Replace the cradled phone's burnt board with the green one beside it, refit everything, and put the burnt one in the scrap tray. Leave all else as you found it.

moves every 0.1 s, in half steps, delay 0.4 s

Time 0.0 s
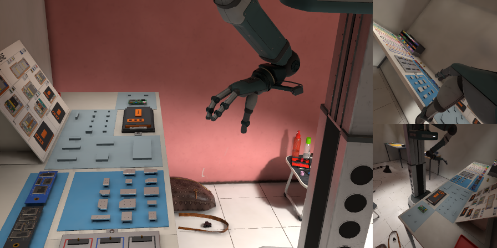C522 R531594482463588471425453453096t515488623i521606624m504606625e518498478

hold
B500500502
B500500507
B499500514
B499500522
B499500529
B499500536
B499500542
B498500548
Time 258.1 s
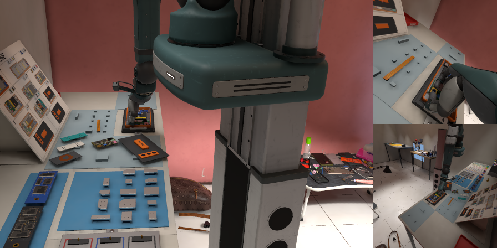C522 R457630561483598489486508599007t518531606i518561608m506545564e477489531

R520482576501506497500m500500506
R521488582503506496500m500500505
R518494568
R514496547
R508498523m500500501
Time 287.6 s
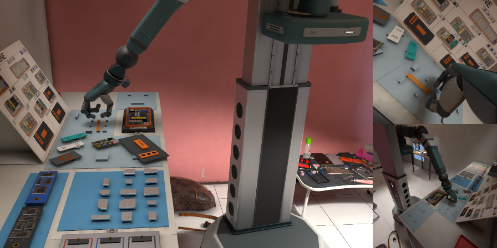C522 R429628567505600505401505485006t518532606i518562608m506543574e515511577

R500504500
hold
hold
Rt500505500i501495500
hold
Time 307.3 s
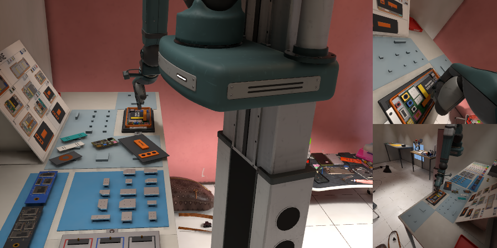C522 R464618572500600500464500593000t521544580i517548625m506544574e485479527

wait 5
Rt500500502i500503501
Rt499498518i498517504
Rt497481538i498538503
Rt495458541i498547500
Rt496448524i500541495
Rt497463506
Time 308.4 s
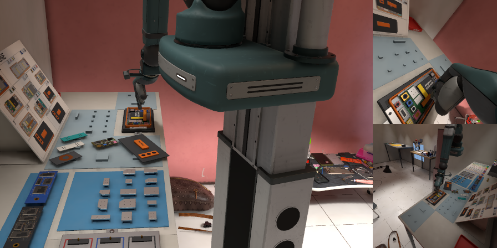C522 R464618572500600500465500594000t521544581i517548625m506544574e486479527

Rt499481498
Rt499492498
Rt500496499
hold
hold
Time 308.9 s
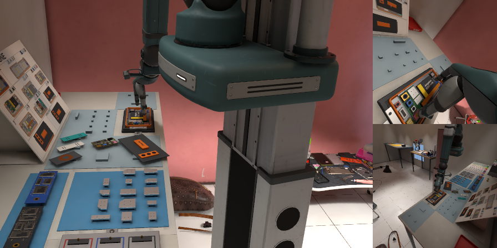C522 R464618572500600500465500594064t516493624i515600626m506544574e486479527

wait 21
R488502490500498500500t500514501i500492500
R474504480499496503500t500516501i500489500
R454506463500492504500t500514499i500490499
R437508450498490505500t500510493i500490489
R424510438498486505500t500512485i500488482
R417512433499486507500t500510484i500490484
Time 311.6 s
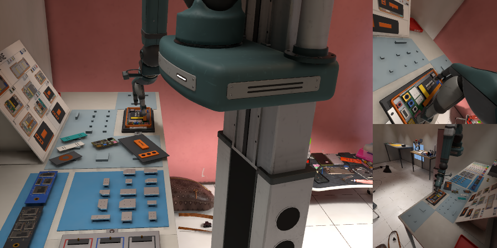C522 R462618570499600500463500593055t515499624i515593626m506544574e484479527

R416512431497486508500t501511489i501491492
R413512430497484506500t500505497i500500501
R412512431497484506500t500509497i501493497m500500498
R414512432497484506500t501504499i501495499m500500501
R418514435497486506500m500500501
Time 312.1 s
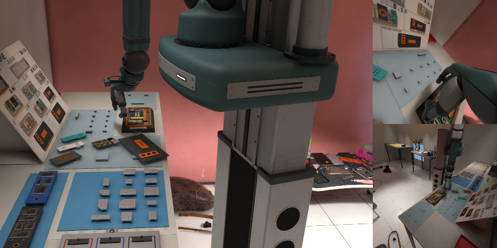C522 R443621554494600498453499588029t516516608i516576608m506544574e470482521

R428516441497488506500m500500501
R446518458498492505500
R467520472499494503500t499501499i500496499
R484514486t500508498i501490497m500500497
Rt500501500i500501500m500500499
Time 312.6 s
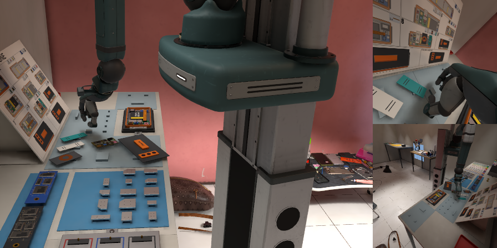C522 R422624538489599494442499581019t517523606i517570607m506544575e456486511

R499500498t500499501m500500501
hold
Rm500500501
Rt500499500
hold
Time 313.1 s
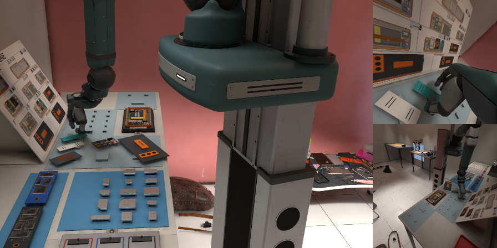C522 R418627534488599493439498579015t517526606i517568607m506544573e453489509

hold
R497506499501496497500
R494512497504490495500
R490518494506488494500
R490522494506488494500
R494520497504492495500
R499516498501496497500
hold
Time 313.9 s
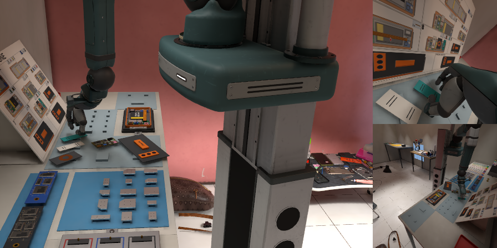C522 R417629534491599495436498577018t517524606i517570607m506544574e452491509

hold
hold
Rt500505500i500496501
hold
Rt501504500i501495500
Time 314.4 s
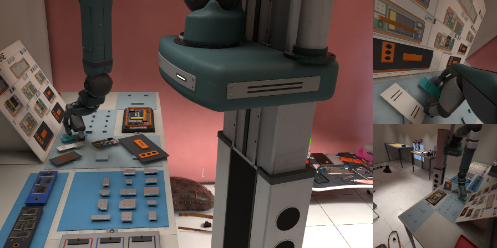C522 R416633533493600496432498573018t517524606i517570607m506544574e451494509

Ri501495500
Rt500499499i500498499
Rt500501499i500497498m500500497
hold
Rt501505499i501496499m500500497
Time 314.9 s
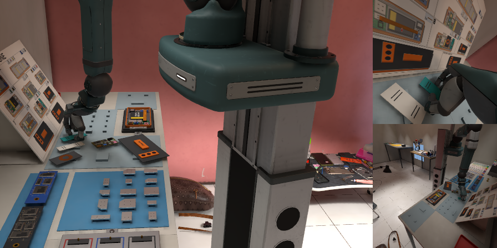C522 R416633533493600496432498573013t517527607i518566608m506544574e451494509

Rt500504499m500500497
Ri501495499m500500497
Rt500504498m500500497
R500496500
R500484500m500500497
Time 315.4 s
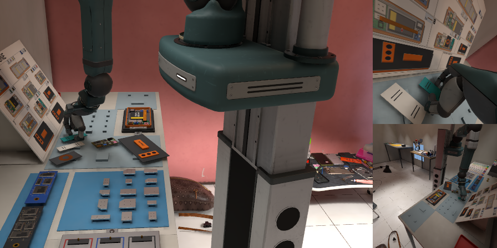C522 R416633533493600496432498573013t517527607i518566608m506544571e451493509

R507470510500504500500
R519456528500508500500m500500497
R537460548498516501500
R551476570498522501500m500501498
R561492581498526501500
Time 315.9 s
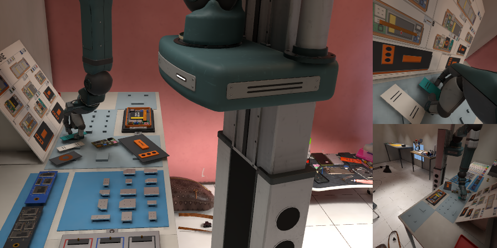C522 R417629534493600496433498574012t517527606i518566609m506544566e452490509

R565498588499526503500
R567500589499526503500
R567500589498526501500
R567500589498526501500
R567498589499524503500
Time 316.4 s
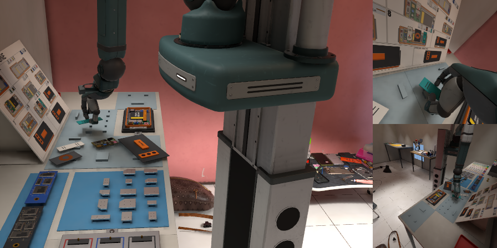C522 R428624549491600496446499584013t517528606i518566609m506545564e460485515

R569498588499524503500
R570498590499524503500
R565502585501522502500
R562506578501520502500
R551512561500514500500
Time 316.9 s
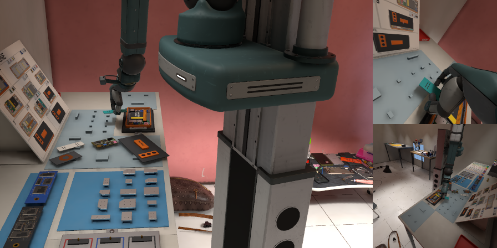C522 R446624574488599497469499595013t517528606i518566609m506545564e476488526

R533518541500510500500
R518518522
hold
hold
hold
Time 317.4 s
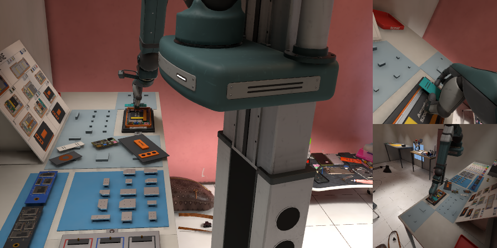C522 R459626592486599498484500599013t517528606i518566609m506545564e486494532

hold
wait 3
R500504500503500501500
R502506499505502502500
R502510499505502502500
R500510500
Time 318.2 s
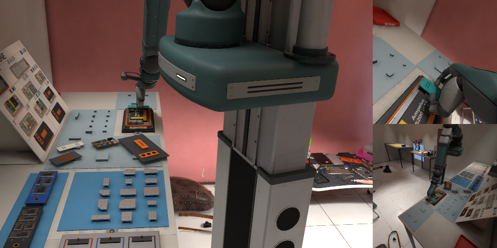C522 R460627593486599498485499599013t517528606i518566609m506545564e486495533

R500506500501500502500
hold
R500502500500500500500
hold
hold
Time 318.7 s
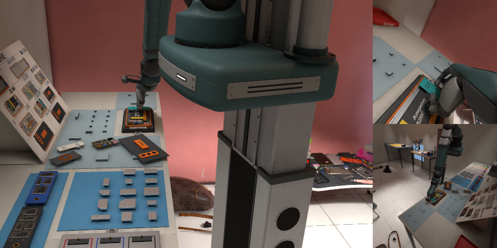C522 R460629593485599502486496599013t518527606i518566608m506545564e486497533

R499502498
R501502497
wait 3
Rt500502500i500497499
Rt500501500i500499500
Rt500498500i500502500
Rt500495501i500504500
Rt500496501
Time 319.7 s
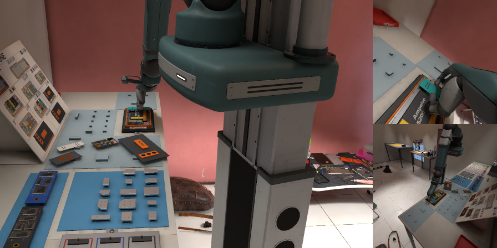C522 R460629593485599502486496599013t518527606i518566608m506545564e486497533

Rt500498500
Ri500503501
hold
R497494499i499503501
R494482494
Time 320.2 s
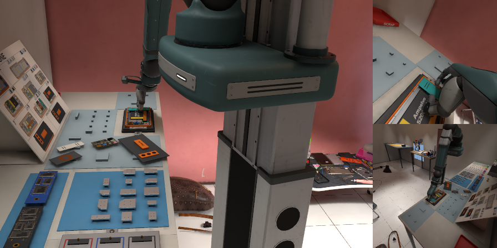C522 R460629593485599502486496599018t517523607i518569608m506545564e486497533

R485476476500496500500m500499502
R472476447500492500500i500499499m500499506
R456484421498488501500
R448494405498484501500m500500506
R443500401498482501500m500500505
R442500399498482501500m500500504
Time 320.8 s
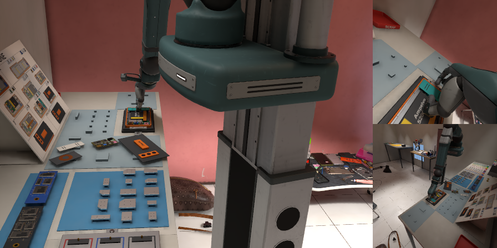C522 R459626591485599502485496599020t518523607i517571609m506544564e486494532

R441500398498480501500
R441500398498480501500m500500501
R439500397498478501500t499500500m500500501
R439500397498478501500
R439500397498476501500
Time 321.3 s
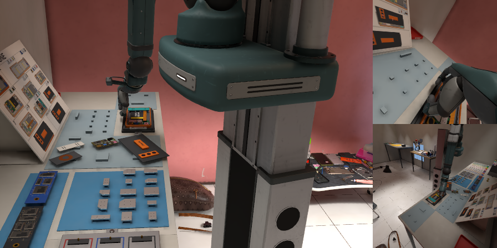C522 R445624565484599498469497595019t518523607i517570608m506543573e473487524

R440500396498476501500
R442502399498476501500
R444504403498476501500
R453510421498480501500
R469516446498488501500
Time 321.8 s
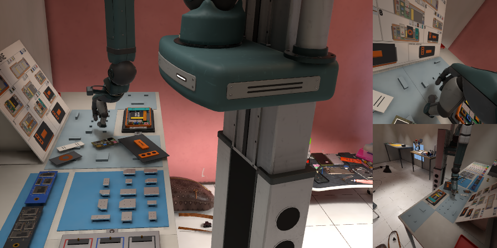C522 R430624538484599494450497587019t517523607i517570608m506543574e458485513

R481516469498494501500
R491508487
hold
hold
hold
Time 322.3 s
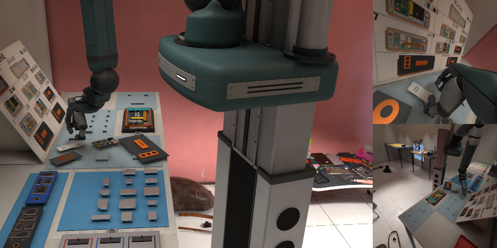C522 R420627519485598490437498577019t517523607i517570608m506543574e449488504

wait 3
R497514495501496497500t500502499i500498499
R494526489503492496500t500504499i500496499m500500498
R494528492t500502499i500499500m500500499
R496520497t500499500m500500501
R499512498m500500501
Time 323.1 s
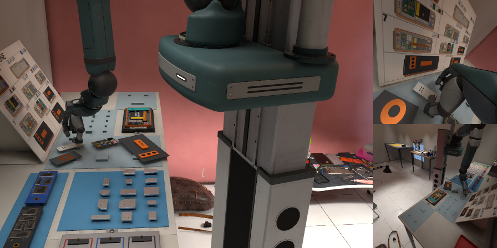C522 R419627518485598490436498577019t517523607i517570608m506543574e448488503

hold
Rt500499501
R500500500
hold
Rt501505500i501496500
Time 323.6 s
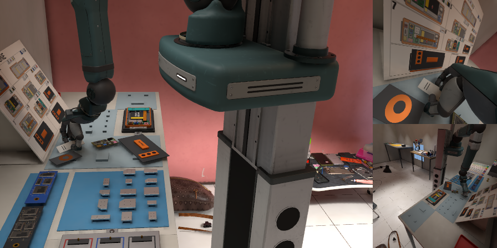C522 R418633517487599490433498575017t517525606i517569607m506543574e446494503

hold
Ri500495501
Rt500502500i500496501
Rt500500499i500498499
Rt500501498i501498498m500500498
Rt500504498i501496498m500500497
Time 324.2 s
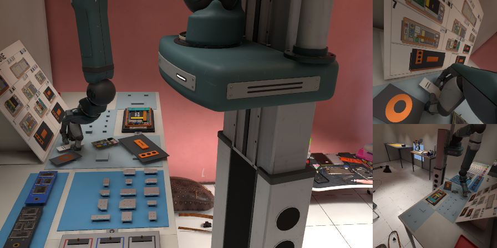C522 R418633517487599490434498575012t517528607i518566608m506543574e446494503

Rm500500497
Rt500505499i500495499m500500497
Ri500494498m500500497
Rt500506498i501493497m500500497
R500498500
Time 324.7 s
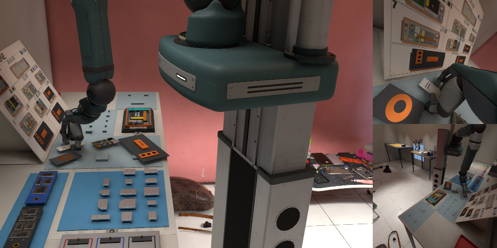C522 R418633517487599490434498575011t517528606i518565608m506543571e446494503

R500488500t500507497i501492497m500500497
R505476504
R517462520500506500500t501508496i502491496m500500497
R535456540500514500500
R555468561500522500500
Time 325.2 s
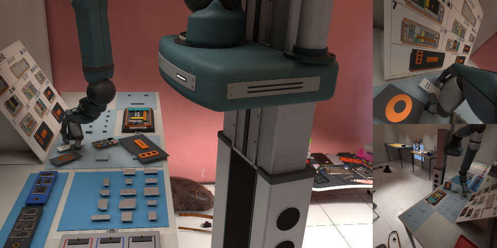C522 R418632517487599490433498575011t517528607i517565608m506543567e447493503

R568486577500526500500t500509496m500501498
R574496585500530500500
R577498586500530500500
R580500587500530500500
R580500587500530500500
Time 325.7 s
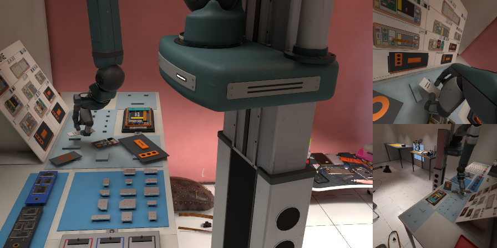C522 R429624528485599492445498583011t518528607i518565608m506544564e456485510

R580500587500528500500
R580500587500528500500
R575504582500526500500
R568508573500522500500
R550514553502514499500
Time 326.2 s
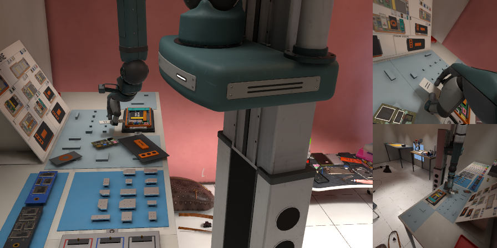C522 R448624551483598496469499595012t518528607i518565608m506545563e472485523

R532520531502508499500
R516514514
R507506505500502500500
hold
hold
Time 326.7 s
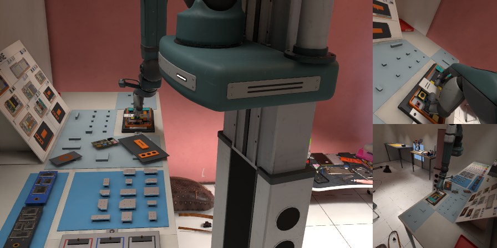C522 R462626567482598499485499599012t518528607i518565608m506545563e483488530

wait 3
R499504498502498499500
R499508498
R500510500
R500508500t500508497i501490495m500501500
hold
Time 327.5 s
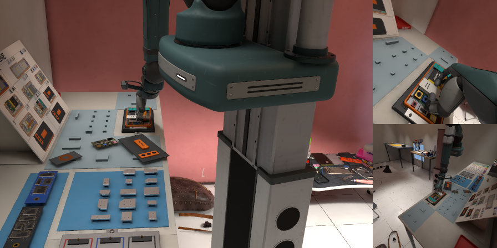C522 R463627567482598499486499599012t518528607i518565608m506545563e484489530

hold
hold
Rt500504499i501495498
Rt500500499i500499500
Rt500498500i500502500
